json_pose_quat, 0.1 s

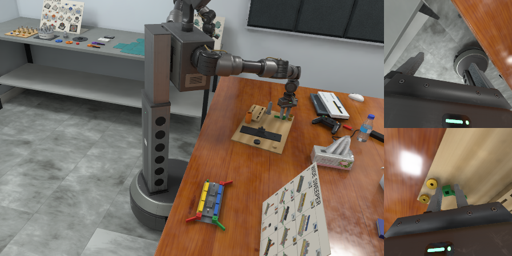R 647 -214 33, 0 0 -100, -100 3 0, 30. L 401 477 192, 0 0 -100, 0 -100 0, 110. Base. Camera -580 -1585 975, 35 78 -53, 93 -36 7
{"right": {"position": [0.647, -0.214, 0.033], "rotation": [0.001, 0.697, -0.717, 0.000], "gripper": 0.030}, "left": {"position": [0.401, 0.477, 0.192], "rotation": [0.000, 1.000, 0.000, 0.000], "gripper": 0.110}, "base": [0.000, 0.000, 0.000]}

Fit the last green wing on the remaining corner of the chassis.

{"right": {"rotation": [0.000, 0.697, -0.718, 0.000], "gripper": 0.000}}
